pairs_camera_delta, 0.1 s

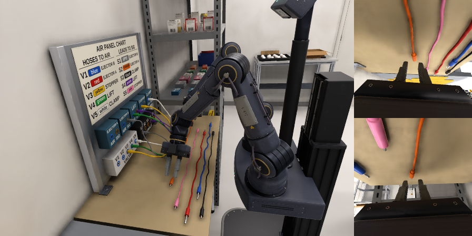R 94 0 1306, 9 34 93, -100 5 8, 26. L -23 222 843, -19 96 -21, 93 10 -37, 26. Base. Camera 1441, -7 -91 -42

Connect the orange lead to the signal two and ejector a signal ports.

R: position x=+2 y=+16 z=+7 rotation rx=-0.1 ry=-0.1 rz=+0.0 | L: position x=+1 y=+16 z=+7 rotation rx=+0.1 ry=+0.0 rz=+0.0 | base forward=+0 left=+0 turn_left=+0.0
